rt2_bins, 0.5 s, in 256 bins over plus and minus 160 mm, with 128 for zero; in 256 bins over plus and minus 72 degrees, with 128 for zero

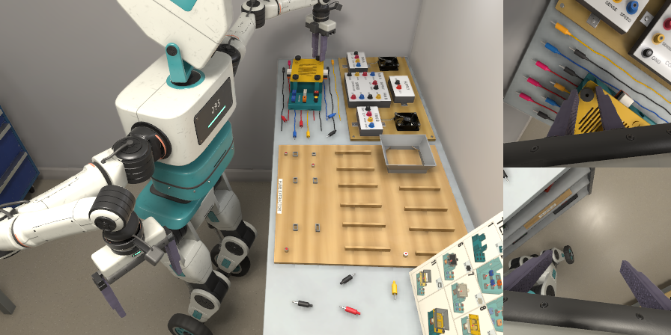R 219 -470 229, 0 0 -100, -40 -92 0, 128. L 202 786 102, 0 0 -100, 88 -48 0, 33. Base. Camera 640 -770 993, -33 64 -69, 91 41 -6

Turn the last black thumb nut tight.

0 128 128 128 128 128 128 0 128 128 128 128 129 229 190 128 128 128
